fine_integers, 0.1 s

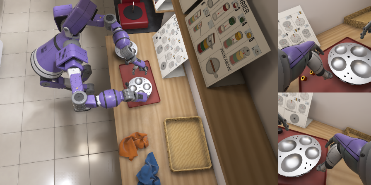R 505 -472 83, 5 27 -96, 98 -18 0, 52, tips 15 1 124, 15 92 125, 6 44 74, -10 40 66. L 541 -275 83, -5 -27 -96, -98 18 0, 52, tips 15 -1 124, 15 -92 125, 6 -44 74, -10 -40 66. Base. Camera 245 -1101 1551, 16 41 -90, 97 -22 7
50471,-47164,8272,-22630,-18896,-3101,5201,1535,81,12414,1537,9186,12541,643,4378,7385,-988,4002,6594,54116,-27469,8306,18665,-22393,2666,5189,1510,-104,12422,1481,-9226,12525,623,-4360,7446,-998,-4032,6634,0,0,0

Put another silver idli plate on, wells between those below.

50513,-47029,6772,-22631,-18896,-3101,5177,1533,157,12415,1544,9134,12534,644,4379,7367,-988,4002,6604,54074,-27604,6806,18690,-22371,2670,5185,1484,-120,12432,1493,-9180,12506,624,-4360,7406,-997,-4032,6593,1,-2,0
